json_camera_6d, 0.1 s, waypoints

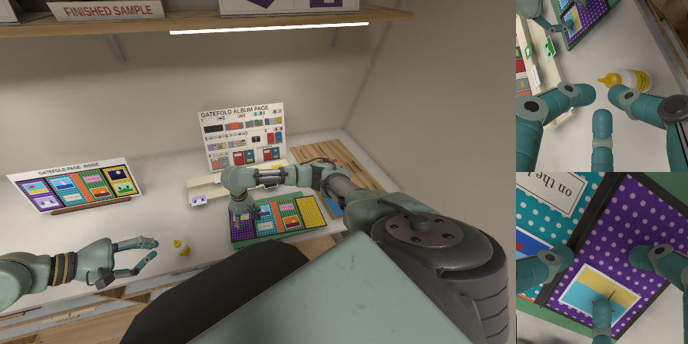R -54 189 704, 7 72 69, -98 19 -10, 53, tips 0 -35 147, 29 17 147, -30 17 144. L -302 216 484, 60 11 79, 24 92 -31, 14, tips 0 15 147, 13 -7 147, -14 -7 147. Base. Head -29 49. Camera 685, 0 -66 -75
{"right": {"position": [-0.054, 0.189, 0.704], "rotation": [0.206, 0.670, -0.713, -0.976, 0.192, -0.101], "gripper": 0.053, "thumb": [0.000, -0.035, 0.147], "index": [0.029, 0.017, 0.147], "middle": [-0.030, 0.017, 0.144]}, "left": {"position": [-0.302, 0.216, 0.484], "rotation": [0.763, -0.380, -0.523, 0.244, 0.919, -0.311], "gripper": 0.014, "thumb": [0.000, 0.015, 0.147], "index": [0.013, -0.007, 0.147], "middle": [-0.014, -0.007, 0.147]}, "base": [0.000, 0.000, 0.000], "head": [-0.498, 0.850]}

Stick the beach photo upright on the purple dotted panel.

{"right": {"position": [-0.052, 0.195, 0.708], "rotation": [0.204, 0.663, -0.720, -0.976, 0.197, -0.095], "gripper": 0.073, "thumb": [0.000, -0.036, 0.147], "index": [0.032, 0.018, 0.147], "middle": [-0.052, 0.031, 0.148]}, "left": {"position": [-0.303, 0.216, 0.485], "rotation": [0.763, -0.380, -0.523, 0.244, 0.918, -0.312], "gripper": 0.015, "thumb": [0.000, 0.015, 0.147], "index": [0.014, -0.007, 0.146], "middle": [-0.014, -0.007, 0.147]}, "base": [0.000, 0.000, 0.000], "head": [-0.494, 0.849]}
